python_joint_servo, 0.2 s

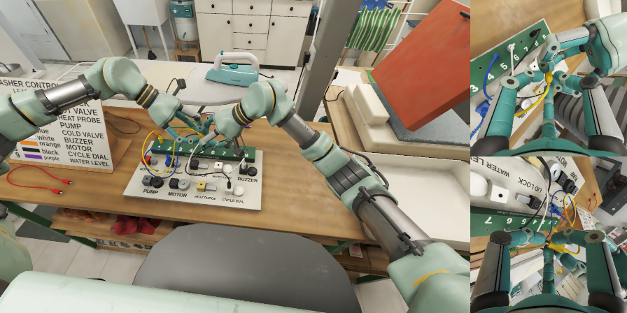R joints 58 6 -53 90 -135 92 129, 500 152 974, 0 71 -71, 0 71 71, 13, tips 0 -14 132, 12 6 132, -13 7 132. L joints 80 55 -79 100 -84 75 -73, 499 170 1005, 2 -68 -73, 0 -73 68, 20, tips 0 18 147, 16 -9 146, -16 -9 146. Torso joints 379. Base. Camera 102 12 1408, 62 7 -78, 12 -99 0
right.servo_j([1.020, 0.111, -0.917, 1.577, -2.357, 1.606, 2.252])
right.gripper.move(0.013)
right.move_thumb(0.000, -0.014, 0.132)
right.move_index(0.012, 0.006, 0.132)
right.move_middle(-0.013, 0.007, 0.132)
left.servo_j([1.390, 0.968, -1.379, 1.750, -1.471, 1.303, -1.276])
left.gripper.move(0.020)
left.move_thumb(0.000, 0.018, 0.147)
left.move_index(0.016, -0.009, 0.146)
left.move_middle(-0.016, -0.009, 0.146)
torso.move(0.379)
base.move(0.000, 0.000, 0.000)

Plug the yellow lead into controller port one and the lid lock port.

right.gripper.move(0.000)
right.move_thumb(0.000, -0.012, 0.131)
right.move_index(0.004, 0.004, 0.127)
right.move_middle(-0.005, 0.003, 0.126)
left.servo_j([1.377, 0.958, -1.382, 1.754, -1.480, 1.283, -1.261])
left.gripper.move(0.012)
left.move_thumb(0.000, 0.013, 0.147)
left.move_index(0.012, -0.007, 0.146)
left.move_middle(-0.012, -0.007, 0.146)
